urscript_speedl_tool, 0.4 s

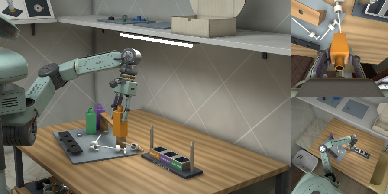R -104 519 1734, -19 97 -18, 72 1 -70, 43. Base. Camera 704, 0 24 97, 100 0 0

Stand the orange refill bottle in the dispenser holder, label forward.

speedl(in_tool([0.036, 0.127, -0.015, 0.33, -0.01, 1.27]), a=5)
rq_move(186)
set_base([0.000, 0.000, 0.000])
